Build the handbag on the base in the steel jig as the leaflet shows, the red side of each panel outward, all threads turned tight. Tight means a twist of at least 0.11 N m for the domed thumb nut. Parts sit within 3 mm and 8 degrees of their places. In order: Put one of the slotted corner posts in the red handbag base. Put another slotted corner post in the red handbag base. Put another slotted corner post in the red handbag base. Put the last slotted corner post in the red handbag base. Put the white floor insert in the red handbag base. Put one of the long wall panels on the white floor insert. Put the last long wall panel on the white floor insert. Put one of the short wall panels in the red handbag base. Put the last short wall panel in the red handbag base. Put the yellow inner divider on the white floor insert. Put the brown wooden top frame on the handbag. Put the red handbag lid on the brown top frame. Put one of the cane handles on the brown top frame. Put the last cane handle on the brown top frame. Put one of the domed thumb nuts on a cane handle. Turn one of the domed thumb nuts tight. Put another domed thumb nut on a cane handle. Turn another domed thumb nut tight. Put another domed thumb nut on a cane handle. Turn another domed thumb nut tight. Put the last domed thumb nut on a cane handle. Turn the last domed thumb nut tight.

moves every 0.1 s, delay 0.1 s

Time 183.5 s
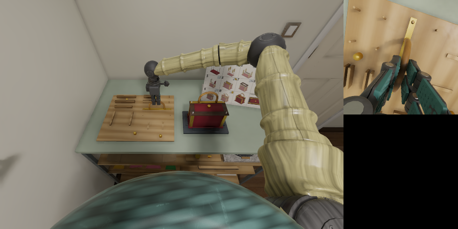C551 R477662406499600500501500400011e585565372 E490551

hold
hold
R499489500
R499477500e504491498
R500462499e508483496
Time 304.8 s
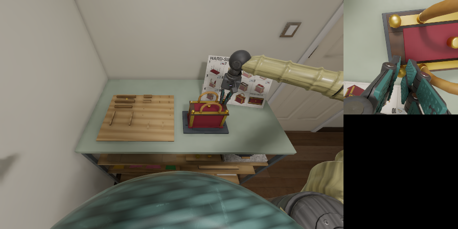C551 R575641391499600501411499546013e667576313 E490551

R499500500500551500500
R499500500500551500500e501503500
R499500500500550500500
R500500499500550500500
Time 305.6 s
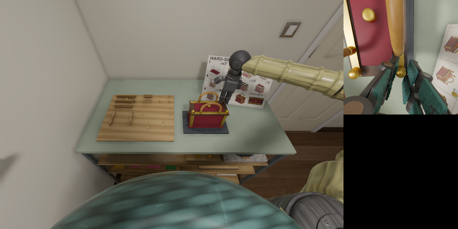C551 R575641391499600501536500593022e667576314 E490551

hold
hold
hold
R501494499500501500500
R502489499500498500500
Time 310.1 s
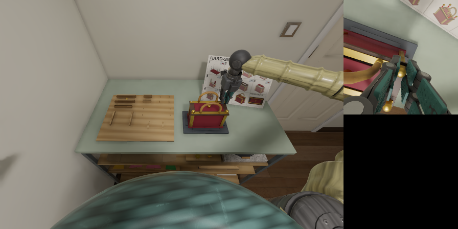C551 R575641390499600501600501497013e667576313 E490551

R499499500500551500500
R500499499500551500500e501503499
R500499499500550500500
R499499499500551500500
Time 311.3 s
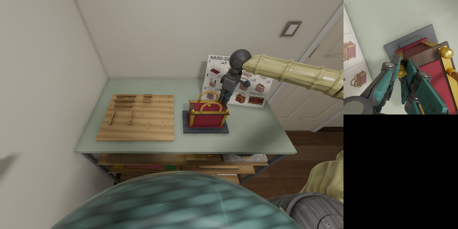C551 R575641390499600501429500430013e667576313 E490551

R499500500500551500500
R499500500500551500500e500501500
R499500499500551500500
R499500499500551500500
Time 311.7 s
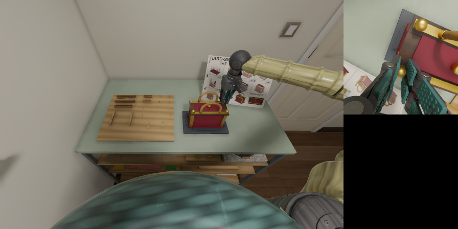C551 R575641391499600501400499500013e667576313 E490551

R499500500500550500500e501502500
R499500500500550500500
R499500500500551500500
R499500500500551500500
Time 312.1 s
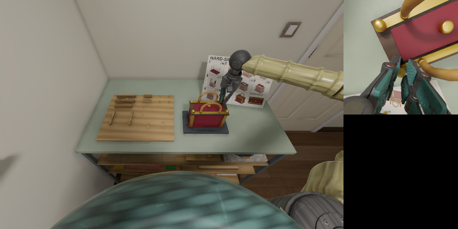C551 R575641391499600501428499570013e667576314 E490551

R499500500500550500500e501503500
R499500500500550500500
R499500500500551500500
R499500500500545500510
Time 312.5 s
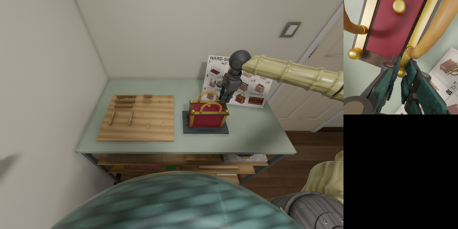C551 R575641391499600501497499600013e667577313 E490551

R499500500500525500505
hold
hold
R500499499500500500500
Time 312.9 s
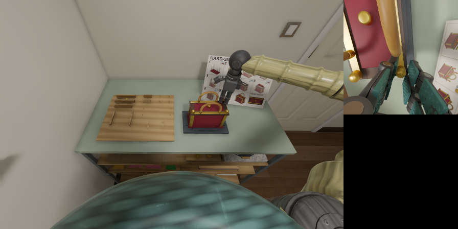C551 R575641391499600500538500592019e667576314 E490551

hold
hold
R501494500500501500500
R502489500500498500500
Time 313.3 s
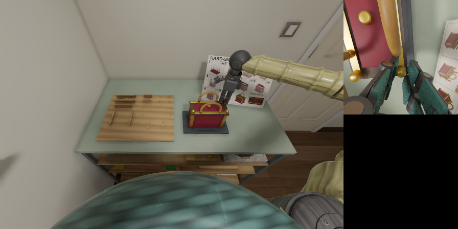C551 R575641390499600500538500592019e667576313 E490551

R501491500500479500500
R500497500500460500500e500501500
R499500500500451500500
R499500500500449500500
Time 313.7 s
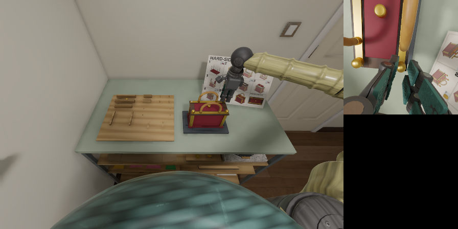C551 R576638391499600501509500600019e667575313 E490551

R499499499500449500500
R499499499500449500500
R499499500500450500500e501504500
R500500500500450500500
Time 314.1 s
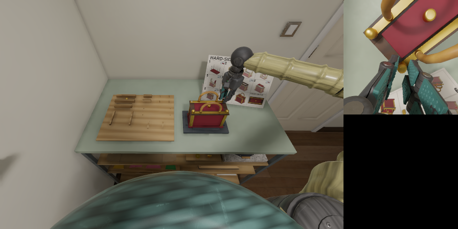C551 R575638390499600500436499577019e667574313 E490551

R500501499500449500500
R499499500500449500500
R499499500500450500500
R499500500500449500500e501502499
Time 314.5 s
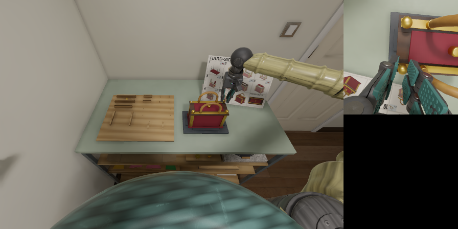C551 R575638391499600500401499510019e667575313 E490551

R500500499500449501500
R500499499500449501500
R499499500500449500500
R499500500500450500500e500503501
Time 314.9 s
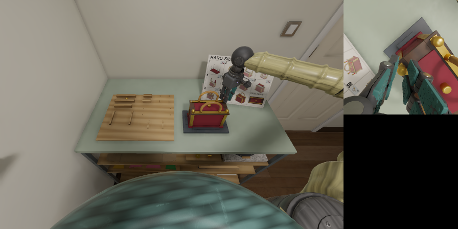C551 R575637390499600500422499437019e667575312 E490551

R499499500500450500500
R500500499500449500500
R500500500501449500500
R499499500500449500500
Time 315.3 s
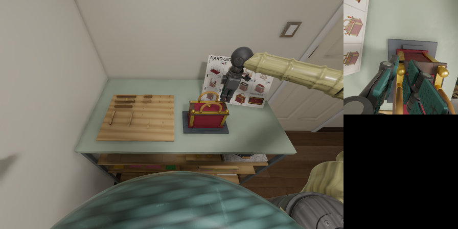C551 R575638390499600500488500401019e667575313 E490551

R499499499500449500500e500501500
R499500500500450500500
R500500500500450500500
R499499500500449500500e501502500
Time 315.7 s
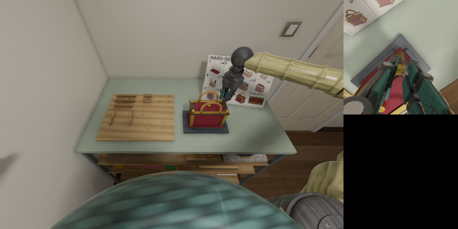C551 R576638390499600500561501421019e667575313 E490551

R499499499500449500500
R499500499500449500500
R499499500500450500500
R499499500500449500500
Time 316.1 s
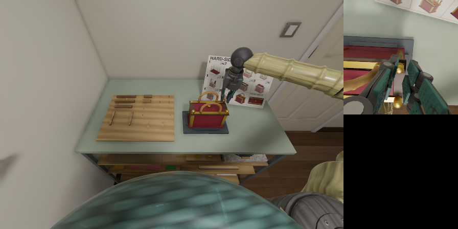C551 R575638390499600500599501487019e667576313 E490551

R500500500500449500500e500501500
R499501499500454500500
R498506499500471500500
R497509500500488500500
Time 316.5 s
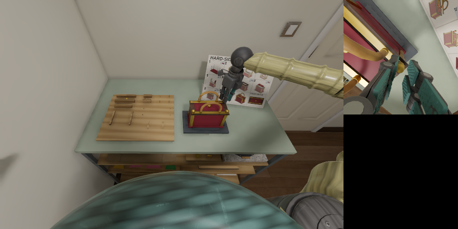C551 R575638390499600500582500558019e667575313 E490551

R498507500500499500500
R499502500500508500481
R499499499500526500500e501503500
R499499499500543500500
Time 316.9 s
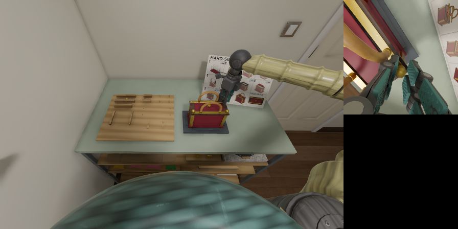C551 R575641390499600500579501562017e667575313 E490551

R499499499500550499500
R499499500500551499500
R499499500500551500500e500501500
R499499500500550500500
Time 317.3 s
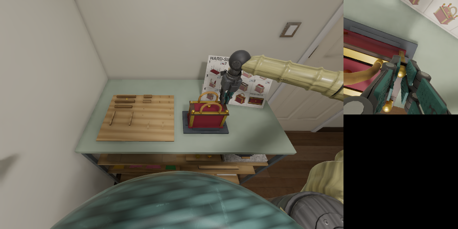C551 R575641390499600500600501496013e667576314 E490551

R499499499500550500500
R499499499500551500500e501501499
R499499500500551500500
R499499500500550500500
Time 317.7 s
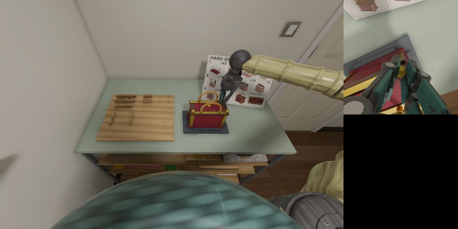C551 R575641390499600500569501427013e667576313 E490551

R499499500500551500500
R499499500500551499500e501502500
R499499499500550499500
R499499500500551500500
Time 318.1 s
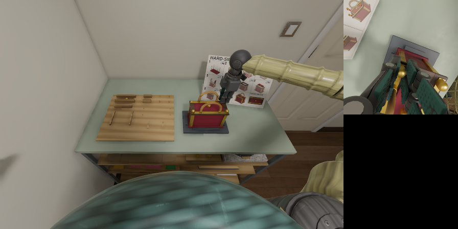C551 R575641391499600500498500400013e667576313 E490551

R499500500500551500500
R499500500500550500500e501503500
R499500500500551500500
R499500499500551500500
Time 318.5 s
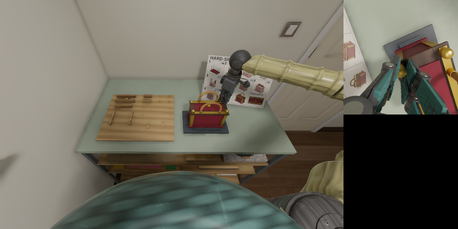C551 R575641391499600500429500430013e667576313 E490551

R499500499500551500500
R499500500500550500500
R499500500500550500500e500503501
R499500500500551500500
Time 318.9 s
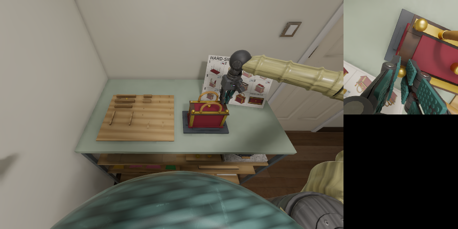C551 R575641391499600501400499500013e667576313 E490551

R499500500500551500500
R499500500500551500500
R499500500500550500500
R499500500500550500500e500503501
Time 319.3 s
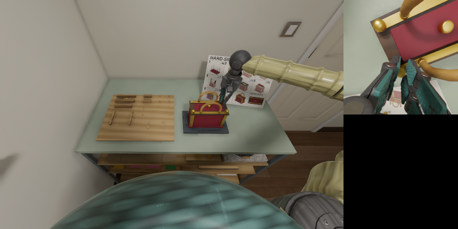C551 R575641391499600501428499570013e667576313 E490551

R499500500500551500500
R499500500500551500500
R499500500499550500500
R499500500499544500510
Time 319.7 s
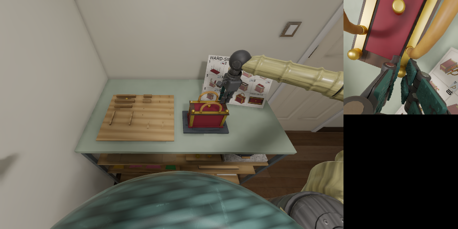C551 R575641391499600501498499600013e667576313 E490551

R499500500500525500505
R500499500500508500500
R500499499
hold
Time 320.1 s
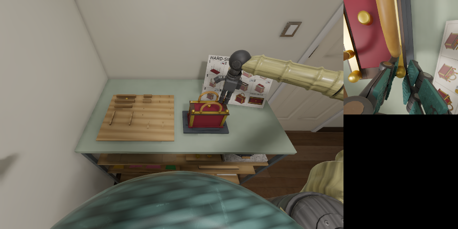C551 R575641391499600500538500592018e667576313 E490551

hold
R501494500500501500500e501503499
R502489500500498500500
R501491499500480500500
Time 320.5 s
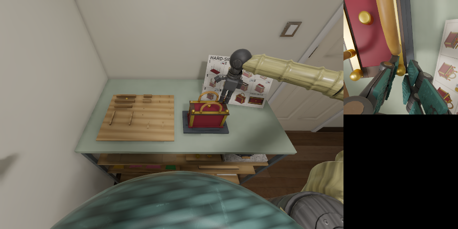C551 R575639390499600500539500592018e667576313 E490551

R500497500500460500500
R499500500500452500500
R499500500500451500500
R499499499500450500500e501503500
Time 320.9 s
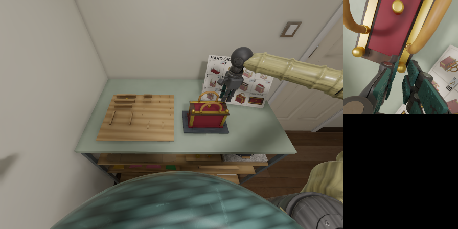C551 R575638390499600500481500598018e667575313 E490551

R499499499500450500500
R500500500500450500500
R500500500501450500500
R499499500501451500500
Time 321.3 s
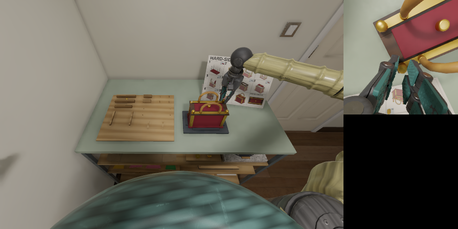C551 R576638391499600500418499558018e667576313 E490551

R499499499500451500500e500501500
R499500500500450500500
R500500500500450500500
R500499500500450500500e501502500
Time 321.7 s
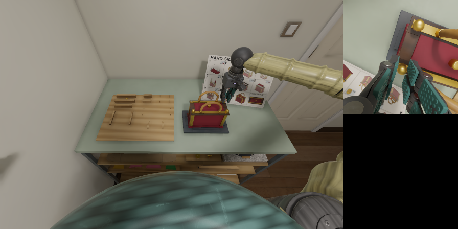C551 R575638391499600501401499485018e667575313 E490551

R499499499500450500500
R499500499500450500500
R499500500500451500500
R499500500500451500500
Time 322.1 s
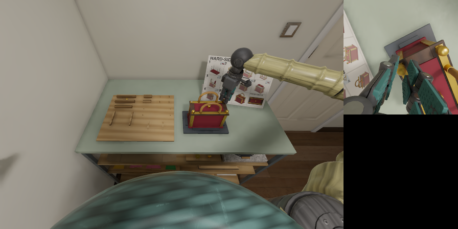C551 R575639390499600501439500421018e668576313 E490551

R499499500500450500500e501503500
R499500500500450500500
R499505499500450500500
R497509499500452500500
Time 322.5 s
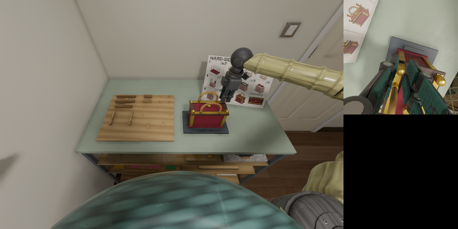C551 R575639391499600501510501401018e667576313 E490551

R497507500500484500500
R499502500500525500500
R500499500500546500482e500504501
R500499499500551500500
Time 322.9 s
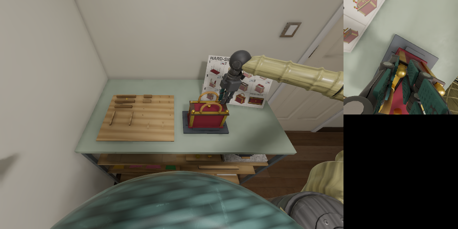C551 R575641390499600500512501401018e667576313 E490551

R499500499500551500500
R499500500500551500500
R499500500500551500500
R499500500500551500500e500502501
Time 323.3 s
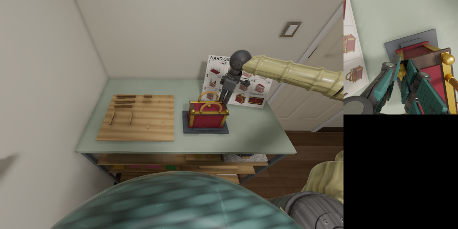C551 R575641391499600501439500421013e667576313 E490551

R499500500500551500500
R499500499500551500500
R499500499500551500500
R499500500499546500500
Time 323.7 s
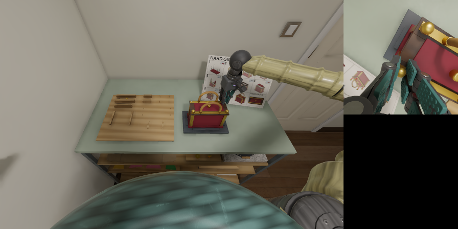C551 R575641390499600501401499486013e667576313 E490551

R499499500500487500500
hold
hold
hold
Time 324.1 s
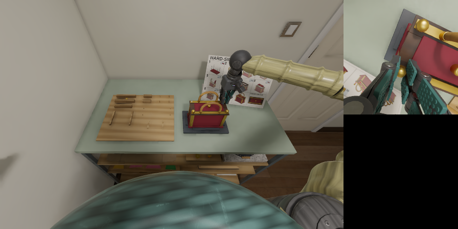C551 R575641391499600501401499485014e667576313 E490551

hold
R499499499500511500500
R499499499500523500500e501504500
R499499499500528500500
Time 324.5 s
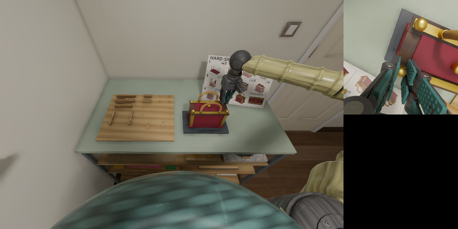C551 R575641390499600501400499496013e667576313 E490551

R499499500500528500500
R499499500500528500500
R499499500500526500500
R499499500500520500500
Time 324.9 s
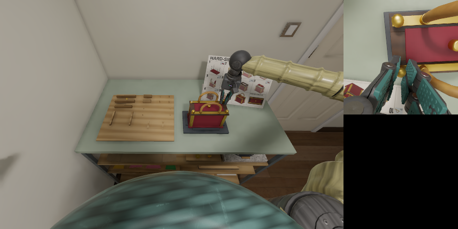C551 R575641391499600501407499537013e667576313 E490551

R499499500500513500500
R499499500500510500500
R499499500500510500500
R499499500500510500500
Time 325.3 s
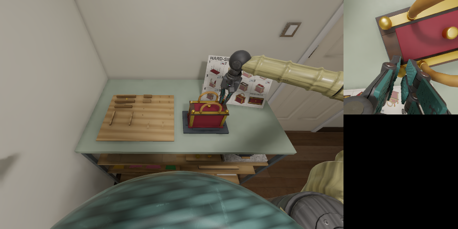C551 R575641391499600501416499554013e667576313 E490551

R499499500500510500500
R499499500500510500500
R499499500501510500500
R499499500501510500500
